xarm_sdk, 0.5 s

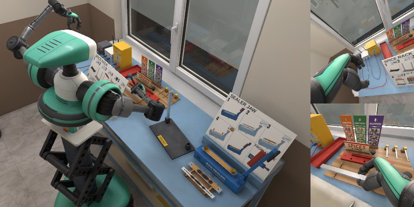R 542 28 74, 2 61 -79, 98 -18 -11, 11, tips 15 32 124, 24 57 126, 7 58 125, -10 41 57, -21 41 52. L 439 449 463, -1 1 -100, -100 0 1, 44, tips 15 -17 125, 24 -76 125, 6 -76 125, -10 -40 66, -21 -39 59. Base. Camera -627 -939 1317, 62 42 -66, 59 -81 4
right.set_servo_cartesian([542.2, 28.3, 73.6, -171.9, -36.7, 74.5])
right.set_gripper_position(94)
right.move_thumb(15.4, 32.3, 124.3)
right.move_index(24.0, 57.3, 125.8)
right.move_middle(6.9, 58.5, 124.5)
right.move_ring(-9.8, 41.3, 56.8)
right.move_little(-21.5, 40.7, 51.8)
left.set_servo_cartesian([438.5, 449.0, 463.0, 179.6, 0.3, -90.0])
left.set_gripper_position(387)
left.move_thumb(15.1, -17.4, 124.6)
left.move_index(23.8, -76.1, 125.2)
left.move_middle(6.1, -76.1, 124.8)
left.move_ring(-9.6, -40.0, 65.7)
left.move_little(-21.2, -39.1, 59.3)
base.move(0.0, 0.0, 0.0)

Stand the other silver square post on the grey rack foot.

right.set_servo_cartesian([551.2, -20.2, 94.0, -170.7, -31.6, 73.8])
right.set_gripper_position(0)
right.move_thumb(18.3, 58.2, 114.3)
right.move_index(20.9, 42.5, 119.9)
right.move_middle(6.0, 48.9, 119.9)
right.move_ring(-9.8, 42.5, 55.7)
right.move_little(-21.6, 42.1, 50.5)
left.set_servo_cartesian([438.3, 448.9, 463.3, 179.7, 0.3, -90.0])
left.move_thumb(15.3, -17.6, 123.9)
left.move_index(23.8, -76.5, 125.2)
left.move_middle(6.0, -76.3, 124.8)
left.move_ring(-9.6, -40.1, 65.5)
left.move_little(-21.0, -39.3, 59.5)
base.move(0.1, 0.0, 0.0)
